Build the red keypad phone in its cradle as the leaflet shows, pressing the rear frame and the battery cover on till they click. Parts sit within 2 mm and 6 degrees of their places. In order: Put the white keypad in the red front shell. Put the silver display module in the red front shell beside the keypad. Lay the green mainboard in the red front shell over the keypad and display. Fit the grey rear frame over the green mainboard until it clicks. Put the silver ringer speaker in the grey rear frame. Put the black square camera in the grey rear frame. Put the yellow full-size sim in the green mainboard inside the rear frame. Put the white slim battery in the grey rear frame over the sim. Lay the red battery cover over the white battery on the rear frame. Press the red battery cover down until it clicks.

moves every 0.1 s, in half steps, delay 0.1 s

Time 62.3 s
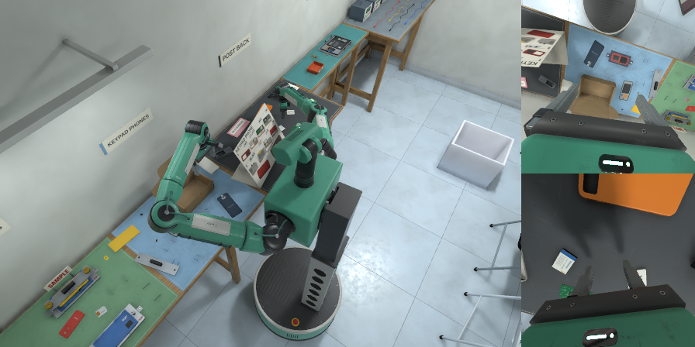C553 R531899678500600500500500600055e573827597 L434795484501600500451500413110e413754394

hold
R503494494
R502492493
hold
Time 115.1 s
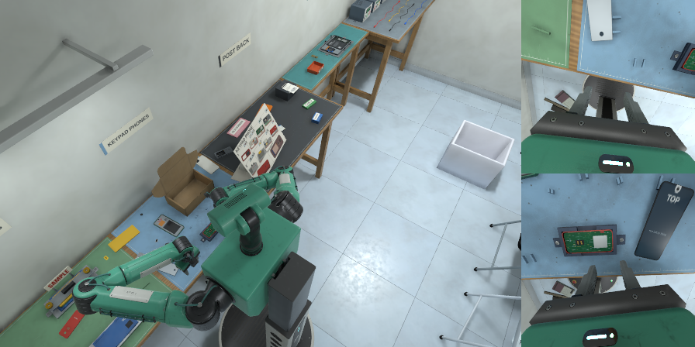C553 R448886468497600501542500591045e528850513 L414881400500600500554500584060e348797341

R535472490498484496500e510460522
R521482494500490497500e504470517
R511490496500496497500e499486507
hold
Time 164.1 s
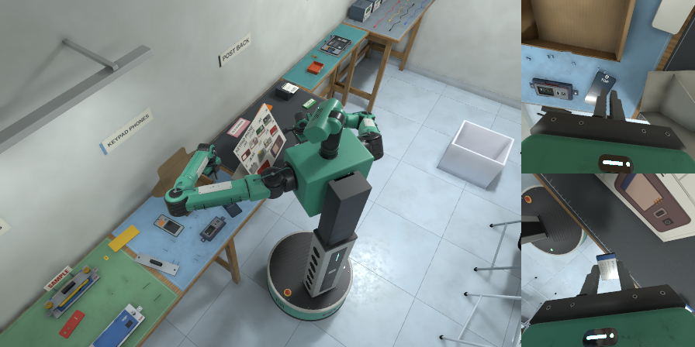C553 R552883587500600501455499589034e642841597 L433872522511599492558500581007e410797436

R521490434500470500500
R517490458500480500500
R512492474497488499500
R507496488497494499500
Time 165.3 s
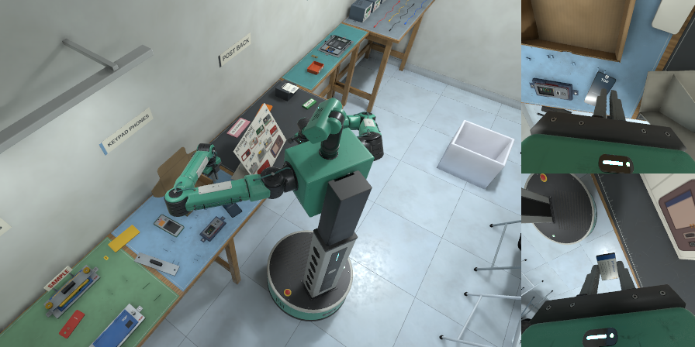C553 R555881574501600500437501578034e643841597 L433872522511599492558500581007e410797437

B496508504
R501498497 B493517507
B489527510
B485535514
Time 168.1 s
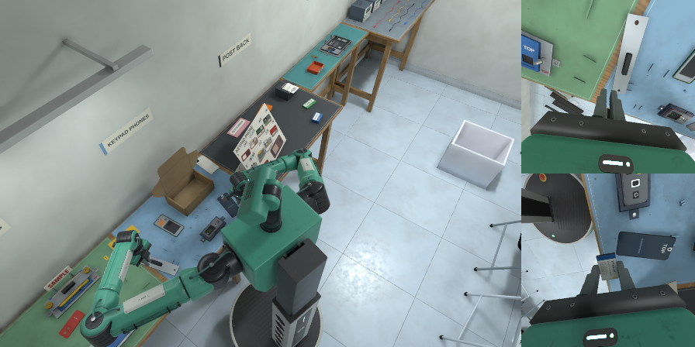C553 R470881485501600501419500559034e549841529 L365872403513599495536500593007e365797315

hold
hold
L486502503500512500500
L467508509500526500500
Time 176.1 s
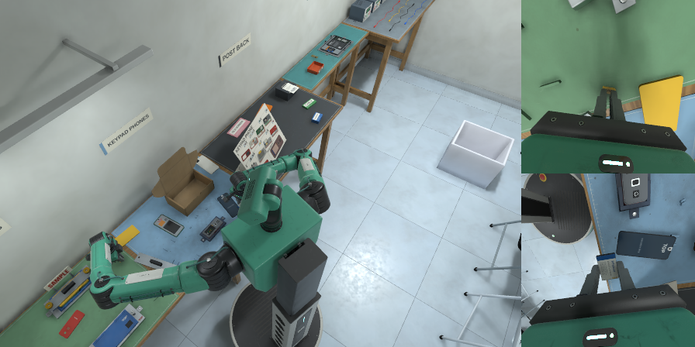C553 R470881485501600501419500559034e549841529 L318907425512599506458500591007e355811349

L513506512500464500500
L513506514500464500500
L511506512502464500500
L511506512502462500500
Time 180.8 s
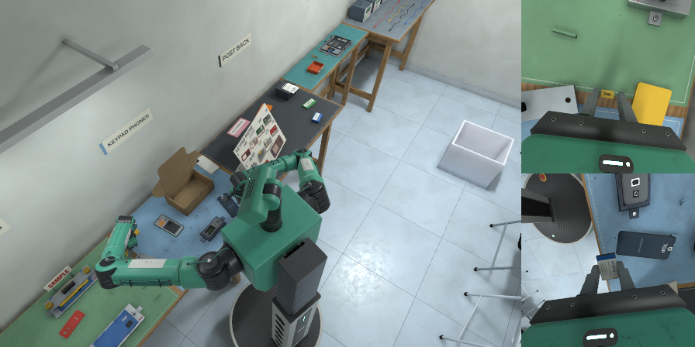C553 R470881485501600501419500559034e549841529 L322907431480594473419500559035e354810367

hold
hold
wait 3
L502494500
L502480500500502500500
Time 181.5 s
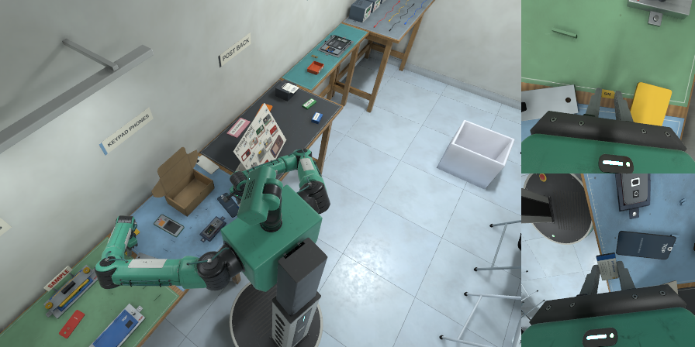C553 R470881485501600501419501559034e549841529 L322907431480594472419500559024e354810367

L511456504500508500500
L525434511500520500500e496464489
L547426521500536500500
L576434532500552500500
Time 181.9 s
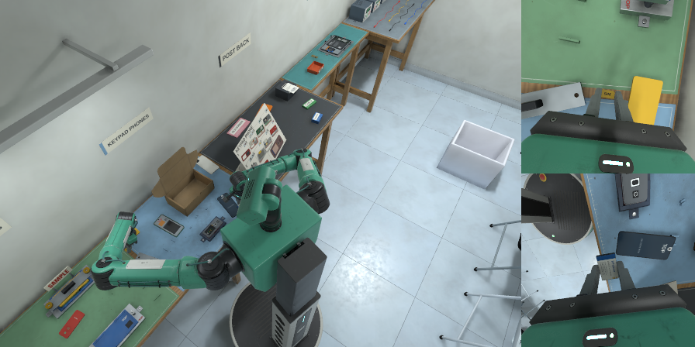C553 R470881485501600501419501559034e549841529 L327895434476594476429500571024e354803363

L597452536500562500500
L609466537500564500500
L613476535500560500500e498484513
Re500500500 L617484534500556500500
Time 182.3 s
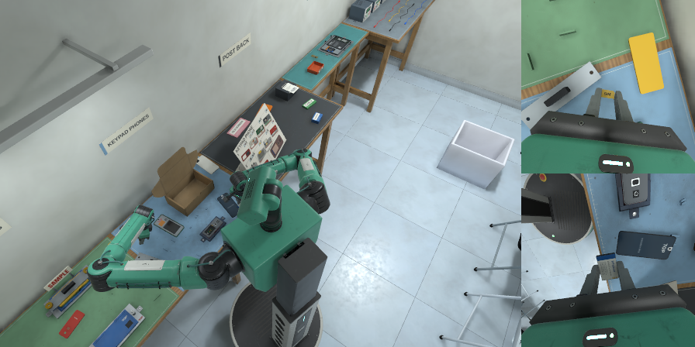C553 R470881485501600501419501559034e548842529 L349887441467594489468500595024e353799362

L621488533500552500500
L620492531500548500500
L624500528500546498500
L622502529502544498500
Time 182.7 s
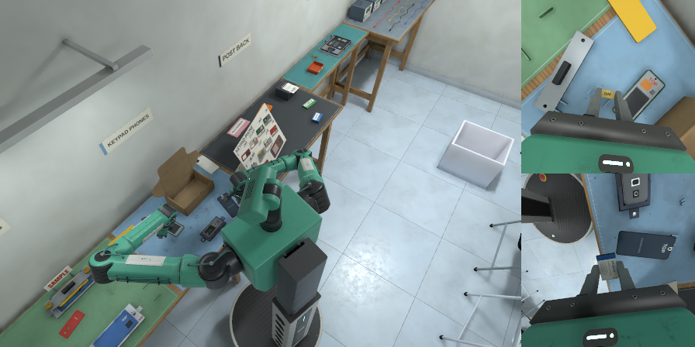C553 R470881485501600501419501559034e549841529 L375886448466594502506500600024e354798370

L620504527500540500500
L622508527500538500500e514512583
L620512529500536500500e518512588
L620516529500536498500e524520591
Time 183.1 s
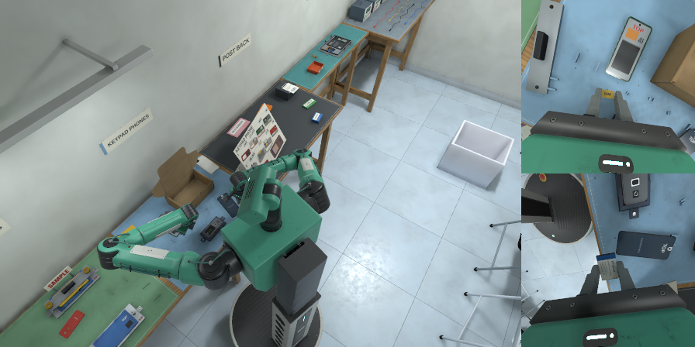C553 R470881486501600501419500559034e549841529 L401888454468594512534500594024e357801387

L611522527500534498500e530528588
L601524527502530500500e532532581
L580528523502524500500e532530567
L558532517500518500500
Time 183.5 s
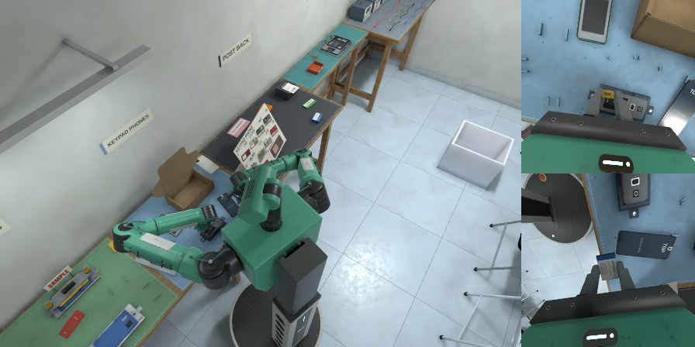C553 R470881486501600501419500559034e549841529 L422893459471594519554499584024e363807404

L535530509500510500500
L517524503
L504516499500502498500
hold
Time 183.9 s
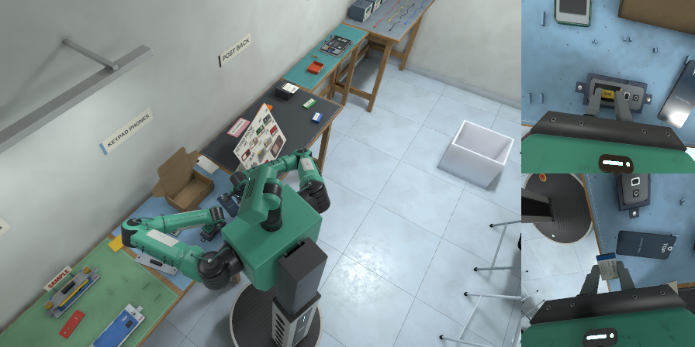C553 R470881486501600500419500559034e549841529 L427899461473594520558500581024e366812409

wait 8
L500500498
hold
hold
hold
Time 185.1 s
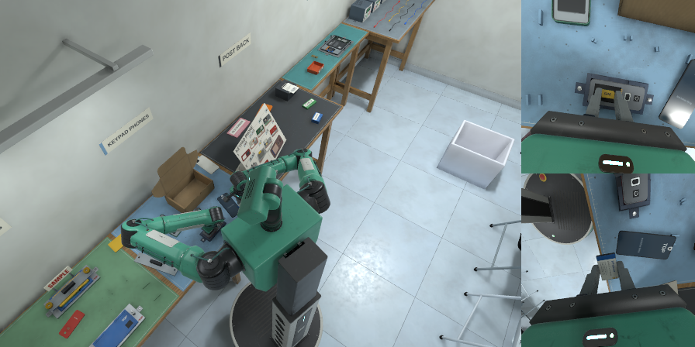C553 R470881486501600500419500559034e549841529 L426899461473594520558499581024e366812408

L501506496
L501512494
L501514496
L502510498
L502508500
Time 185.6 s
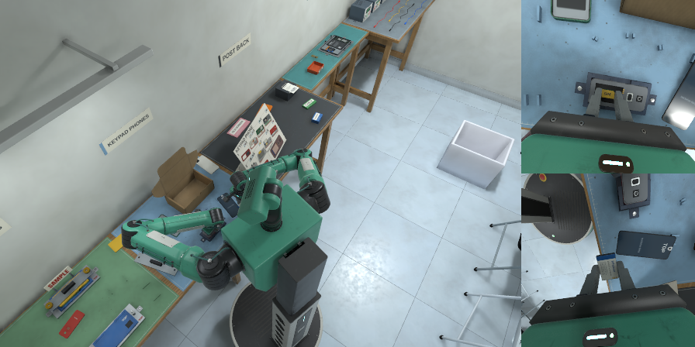C553 R470881486501600500419500559034e549841529 L427902460473594520558499581024e366814408

hold
hold
L502500498
hold
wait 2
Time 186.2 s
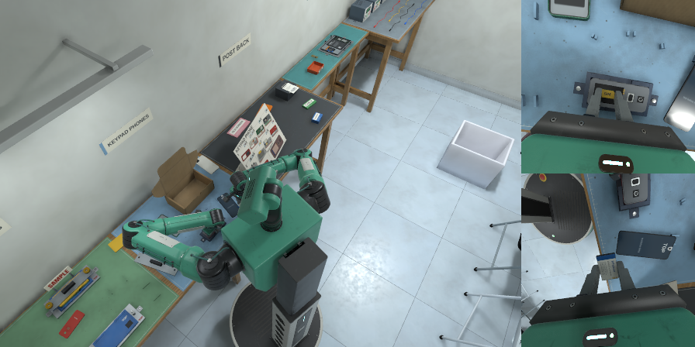C553 R470881486501600500419500559034e549841529 L427903460473594520558499581024e366814408

hold
hold
L500500498500498500503
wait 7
R488502490 L499482496e496482501
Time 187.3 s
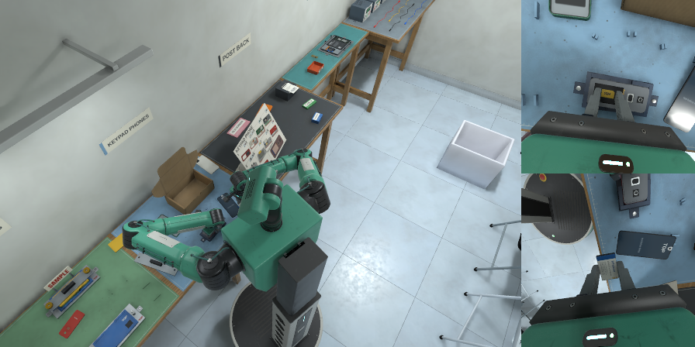C553 R470881486501600500419500559034e549841529 L427903460473594520558499582027e366814408

R474506481 L495464493502498500536
R453512469e439490500 L473448479500492500500
R435516458e420488496 L449444457498484498500
R416520445 L425448439499476496500
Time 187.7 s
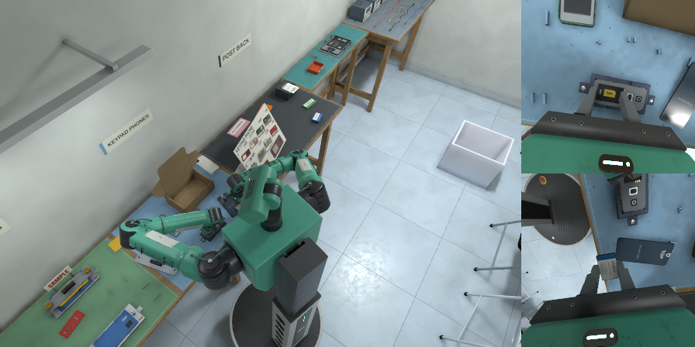C553 R463883482501600501419500559034e537841528 L423895457472594519554500584063e362807401

R406524439 L410460426499470494500e458462380
R404524436498500500500 L404470419496466493500e463464367
R409522441 L406478419497466495500e475476364
R416522447 L404482419497466495500e486482358
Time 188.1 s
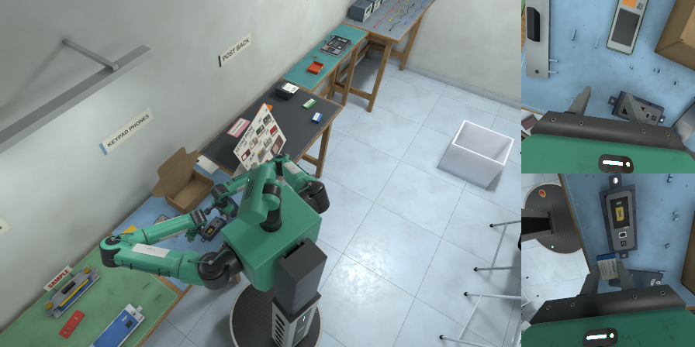C553 R443889469502600500419502559034e514845519 L403887442474596511534499594063e354800373

R430524455 L404486419497466495500e497484362
R451528467 L407488421499466494500e508488366
R469534480 L406492419499466494500e517492370
R486528491 L407494421499466494500e525496379
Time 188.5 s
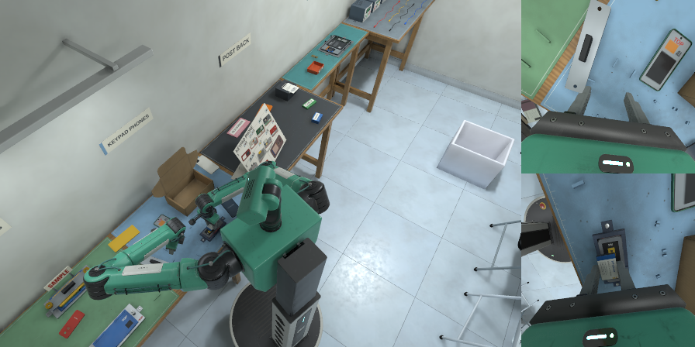C553 R429895461502600500419502559034e503848511 L382885425477597503509499600063e355797342

R497518496 L407496421499466494500e528496393
R502510502 L404498419499464494500
L405498421501464494500
L405500421501466494500
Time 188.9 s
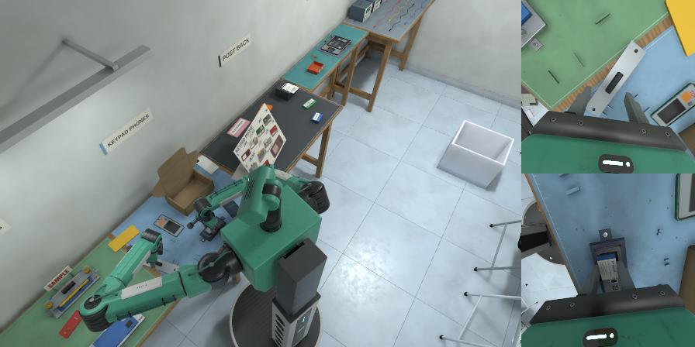C553 R427899460501600500419501559034e503849510 L361884408482598498483499599063e363797320

L404502419501466494500
L407502421501466496500
L407504423501466496500
R504498499 L407504423503464495500
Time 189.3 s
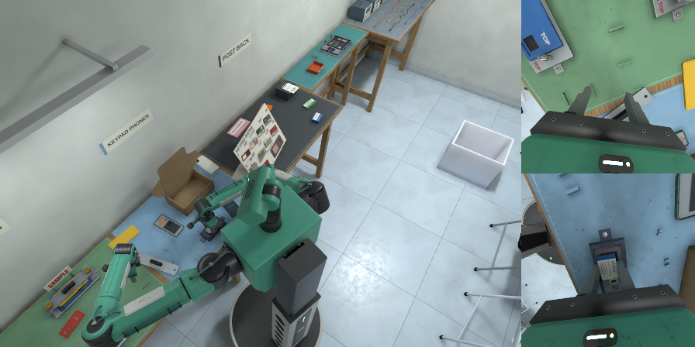C553 R427899460501600500419501559034e503849510 L340885391488599495458499591063e369798308

L408506425503466495500
L405506423503466495500
R502498500 L408508427503466495500
L407510423503466495500
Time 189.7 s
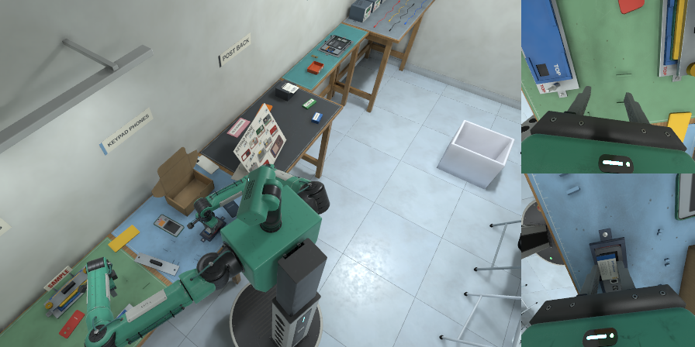C553 R427899460501600500419501559034e504849510 L319887375493600495436500577063e371798305

L406510425505466497500
L406512427505468497500
Re498500498 L408514428504468497500e472498544
L414516436504472497500
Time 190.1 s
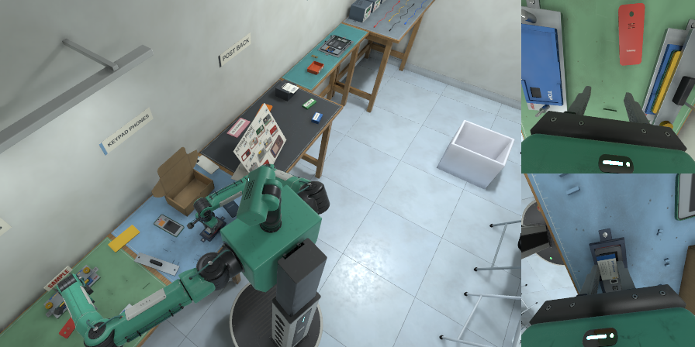C553 R427899460501600500419501559034e504849510 L297890359499600498419500559063e368798310

L422514444504474499500
L440522455502480500500
L459524469502486502500
L478522484
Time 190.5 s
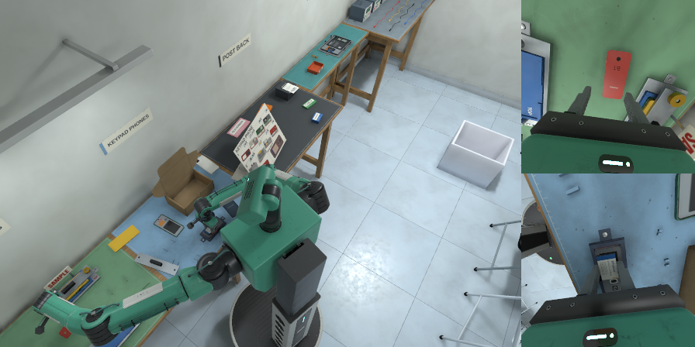C553 R427899460501600500419501559034e504849510 L281895348500600500410500544063e362801321

L493518493
L502510500498500500500
hold
hold
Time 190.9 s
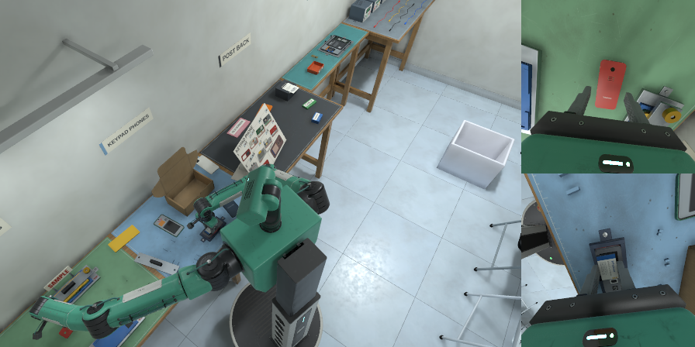C553 R427899460501600500419501559034e504849510 L279899346500600500409500542063e361803324

hold
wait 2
L504494501
L507492503
L506494501
